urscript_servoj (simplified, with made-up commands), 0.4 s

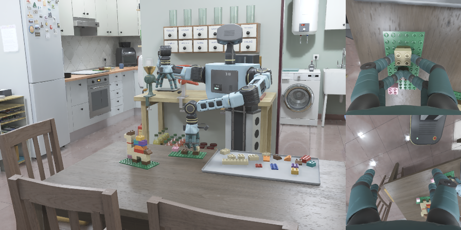R joints 101 89 -65 133 117 -116 -39, 292 -319 334, 0 0 -100, 0 100 0, 112, tips 19 -66 131, 19 66 131, -19 66 131, -19 -66 131. L joints 77 20 -95 81 -99 80 87, 484 47 48, -3 0 -100, 91 40 -3, 24, tips 19 19 130, 19 -21 131, -19 -5 126, -19 4 125. Torso joints 656. Camera 1879 1183 609, -72 -66 -21, -67 74 -2
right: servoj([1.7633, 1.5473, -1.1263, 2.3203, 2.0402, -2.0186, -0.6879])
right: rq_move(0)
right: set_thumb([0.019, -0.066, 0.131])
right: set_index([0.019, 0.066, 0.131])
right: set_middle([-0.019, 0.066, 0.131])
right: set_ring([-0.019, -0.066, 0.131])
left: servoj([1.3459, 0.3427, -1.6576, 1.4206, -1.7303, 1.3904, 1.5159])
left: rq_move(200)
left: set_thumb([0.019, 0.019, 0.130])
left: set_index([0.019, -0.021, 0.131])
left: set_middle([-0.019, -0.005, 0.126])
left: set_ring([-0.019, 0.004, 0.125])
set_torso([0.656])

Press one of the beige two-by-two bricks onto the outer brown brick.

right: servoj([1.7622, 1.5444, -1.1274, 2.3171, 2.0382, -2.0187, -0.6885])
left: servoj([1.3327, 0.3364, -1.6639, 1.4021, -1.7375, 1.3758, 1.5070])
left: rq_move(233)
left: set_thumb([0.019, -0.010, 0.116])
left: set_index([0.020, 0.026, 0.099])
left: set_middle([-0.019, 0.021, 0.106])
left: set_ring([-0.019, -0.022, 0.106])
